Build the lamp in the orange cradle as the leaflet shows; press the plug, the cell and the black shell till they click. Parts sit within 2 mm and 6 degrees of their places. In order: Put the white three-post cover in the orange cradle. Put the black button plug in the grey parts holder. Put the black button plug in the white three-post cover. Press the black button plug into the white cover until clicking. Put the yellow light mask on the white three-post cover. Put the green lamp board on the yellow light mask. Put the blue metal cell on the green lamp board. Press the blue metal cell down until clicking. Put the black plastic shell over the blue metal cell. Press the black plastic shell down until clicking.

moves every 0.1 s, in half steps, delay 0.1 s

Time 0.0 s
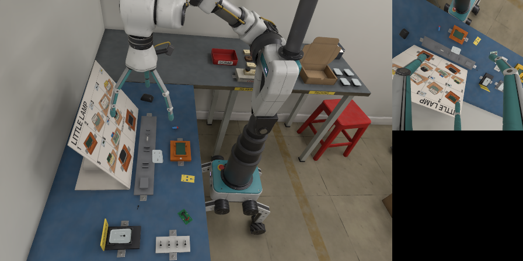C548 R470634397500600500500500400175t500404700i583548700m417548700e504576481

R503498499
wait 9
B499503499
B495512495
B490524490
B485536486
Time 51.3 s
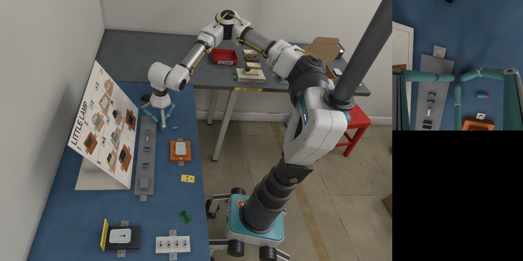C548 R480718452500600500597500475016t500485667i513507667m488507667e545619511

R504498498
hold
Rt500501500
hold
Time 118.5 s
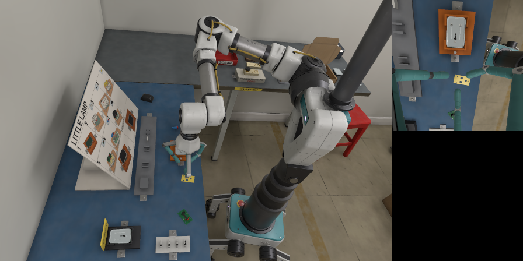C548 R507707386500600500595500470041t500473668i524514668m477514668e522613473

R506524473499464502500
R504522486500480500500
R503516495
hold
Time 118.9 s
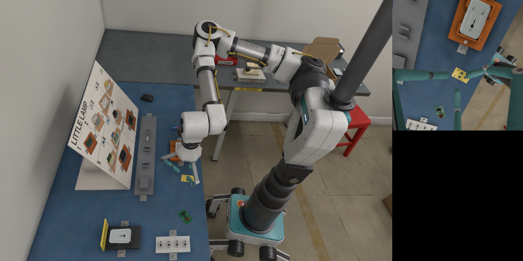C548 R508711382500600500600500491041t500473668i524514668m477514668e520615469

hold
hold
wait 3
R502510497
R502520497
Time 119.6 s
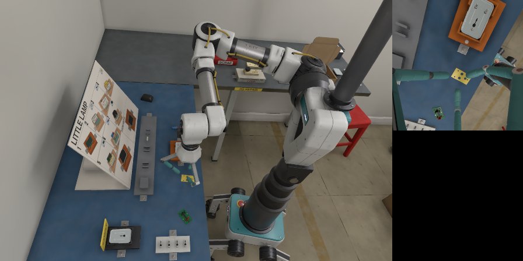C548 R508712382500600500600500492041t500473668i524514668m477514668e520615469

R502534497
R502540497
R501536498
R501528498
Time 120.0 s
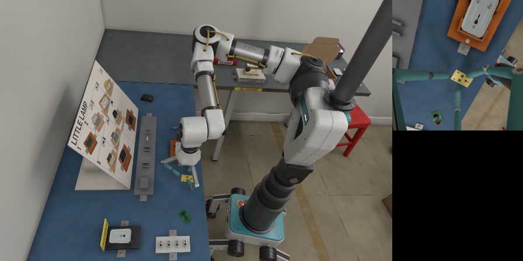C548 R508718382500600500600500491041t500473668i524514668m477514668e520619469

R501516498
hold
hold
hold
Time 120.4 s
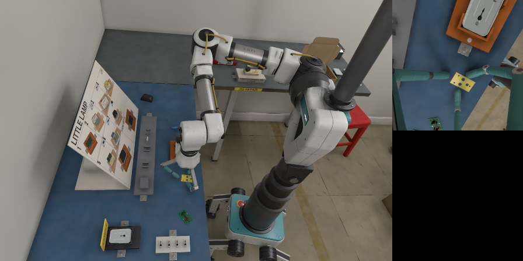C548 R508720382500600500600500491041t500473667i524514667m477514668e520620469

Rt500504501i496498500m504497500
hold
Rt500504500i496498500m504498500
Rt500504500i496497500m504498500
Rt500501500i498499499m502499499
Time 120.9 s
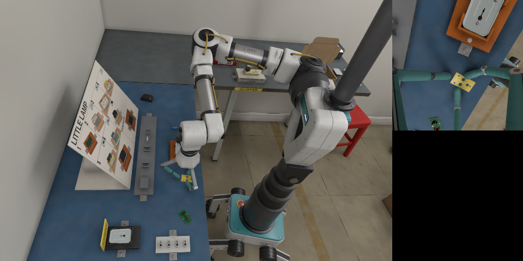C548 R508720382499600500600501491033t500477667i520512668m480511668e520620469

Rt500502499i496498498m504498498
hold
hold
R503498499
R501490498
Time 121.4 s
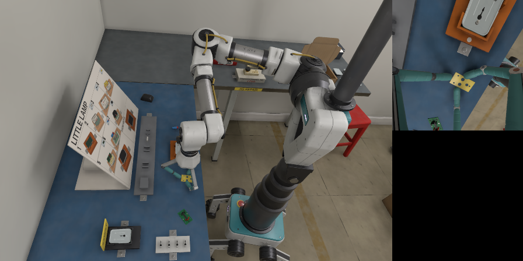C548 R508720382500600500600500491030t500480666i520510667m480509667e520620469

R501480498
R501466498
R503460499
R501462498
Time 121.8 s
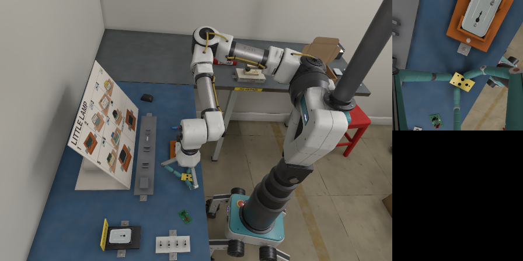C548 R508716382500600500600500492030t500480666i520510667m480509667e520618469

R501472498
hold
hold
hold
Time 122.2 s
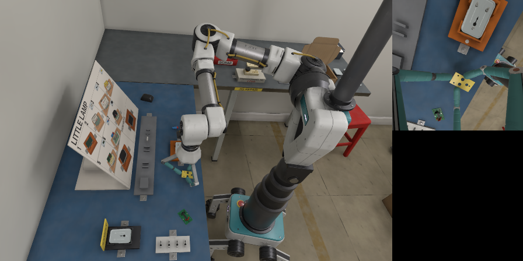C548 R508712382500600500600500492030t500480666i520510667m480509667e520616470

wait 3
R502496504500508500500
R500492512500518500500
R497484529500538500500
R494476543500554500500e516482544
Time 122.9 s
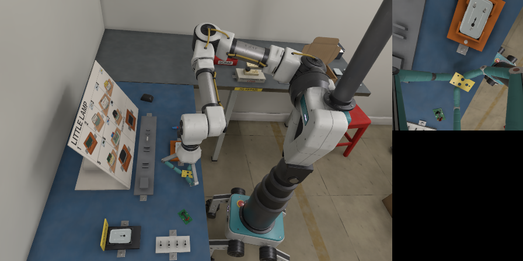C548 R508712383500600500599500486030t500480666i520510667m480509667e521616472

R493472556500572500500e522478554
R491468567500582500500e527478562
R491472571500588500500e531480566
R489476575500590500500
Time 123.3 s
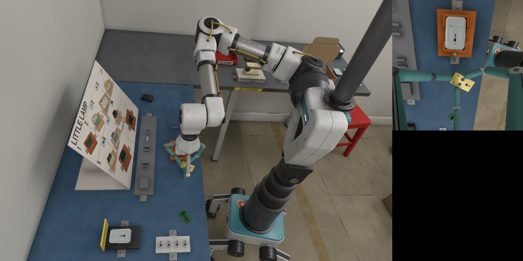C548 R506707394500600500582500443030t500480666i520510667m480509667e525612481

R489486575501592498500
R491494576501592498500
R491502576501590498500
R490506573502584501500
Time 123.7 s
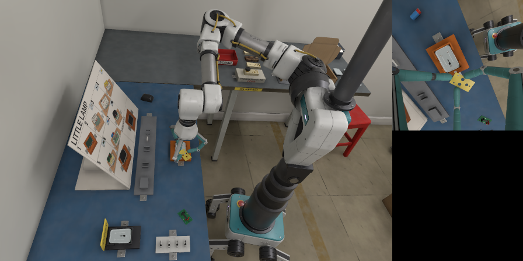C548 R505706405500600500548500412030t500480666i520510667m480509667e531611492

R492512562502572501500e530504548
R493516549502558501500
R496518530500538500500
R498520515
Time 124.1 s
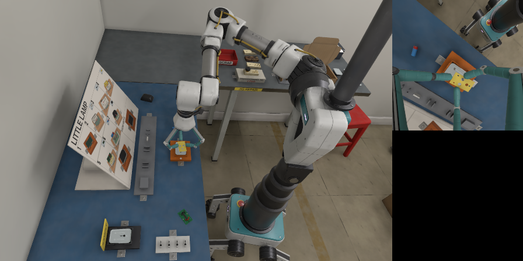C548 R503708416500600500508500400030t500480666i520510667m480509667e535612499

R500514504500508500500
hold
hold
hold
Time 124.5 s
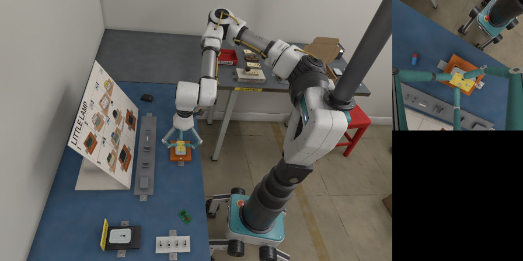C548 R503710417500600500504500400030t500480666i520510667m480509667e536614499

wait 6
R502504497
R504512498
R504516498
R502514497
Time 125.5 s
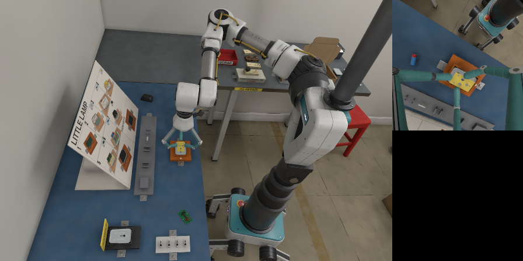C548 R503712417500600500504500400030t500480666i520510667m480509667e535615499

R502508497
hold
hold
hold
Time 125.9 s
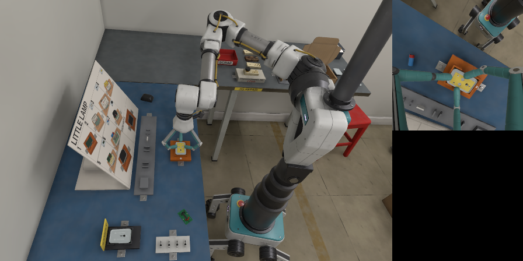C548 R503713417500600500504500400030t500480666i520510667m480509667e535615499

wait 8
Rt500499500i497500499m503500499
Rt500496501i500502500m500502500
Rt500494502i503503501m497504501
hold
hold
Rt500499500
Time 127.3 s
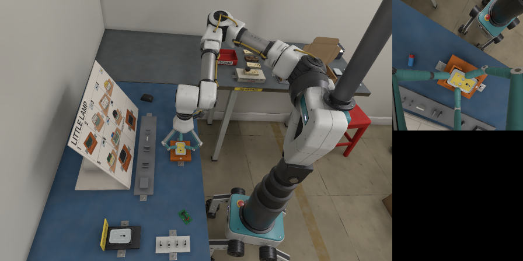C548 R503713417500600500504500400039t500474668i523513668m477513668e535615499

R501492498
R501484498
R501470498
R503460499
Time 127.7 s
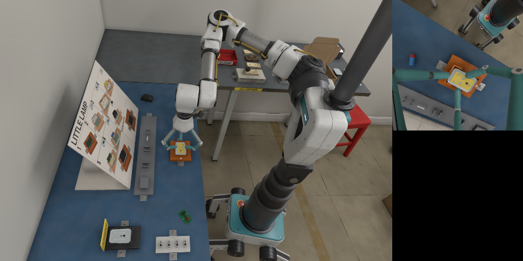C548 R503711417500600500504500400040t500473668i523513668m477513668e535614499

R503458499
R501466498
R502478497
hold
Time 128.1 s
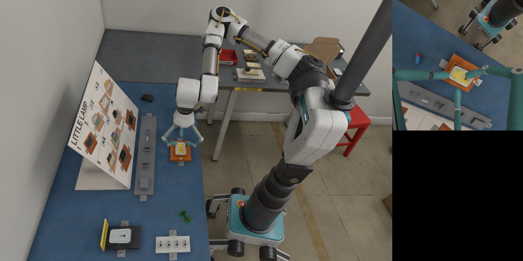C548 R503706417500600500504500400040t500473668i523513668m477513668e536611500

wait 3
R501498498
hold
hold
R503496488500508500500
R505496475500520500500
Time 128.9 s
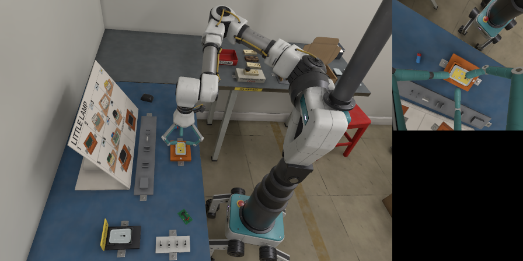C548 R503705417500600500503500400040t500473668i523513668m477513668e536611499

R507492451500544500500e477492464
R509490429500564500500e467490446
R510488411500584500500e459488430
R511486398500594500500e456488419
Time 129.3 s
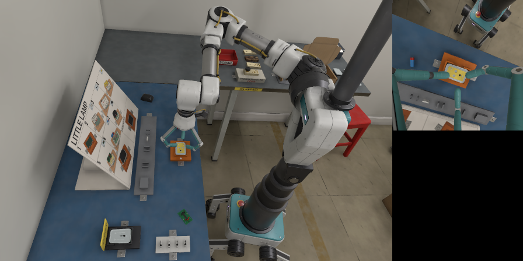C548 R504704409500600500479500402040t500473668i523513668m477513668e531610492

R513486394500600500500
R514488392500602500500
R515492391500602500500
R515494391498602499500
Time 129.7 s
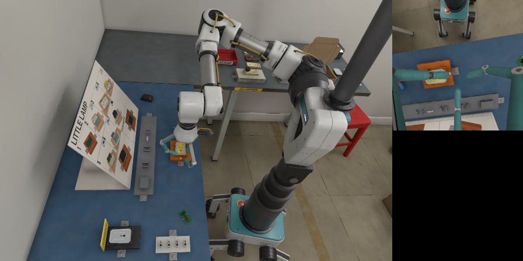C548 R506702390500600501425501434040t500473668i523513668m477513668e524608476

R514498392498604499500e472500405
R514502392500604500500e476496405
R512504391499604502500
R514508392499602502500
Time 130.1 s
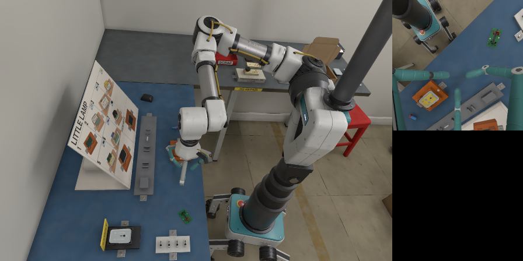C548 R507703374501600500402501479040t500473668i523513668m477513668e519608460

R514512392499602502500
R514516392500602500500
R514516392500602500500e496508399
R513518397499600502500
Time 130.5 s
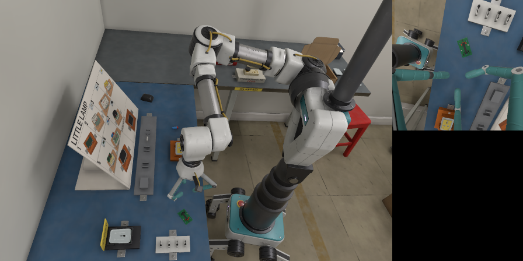C548 R509705357501600500407500536040t500473668i523513668m477513668e517610443

R513520410499588502500
R510522427499572502500
R506526453499546502500
R503526474499524502500
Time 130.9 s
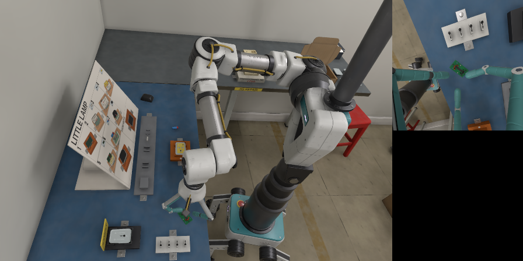C548 R511708343500600500434500575040t500473668i523513668m477513668e518612430

hold
R502508497
hold
hold
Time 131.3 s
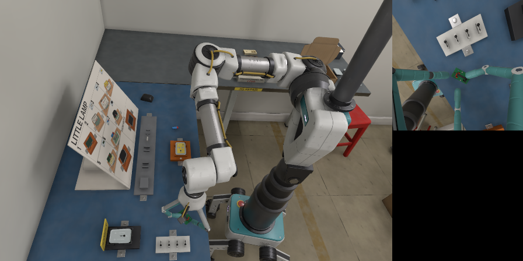C548 R511711341500600500440500580040t500473668i523513668m477513668e518613429

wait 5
R502500501
hold
hold
R503498499
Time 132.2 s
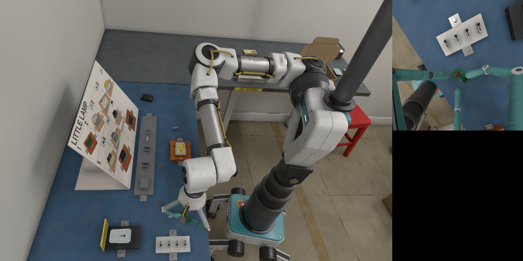C548 R511712341500600500439500579040t500473668i523513668m477513668e517613429

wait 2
R503508499
R503520499
R501534498
R501540498
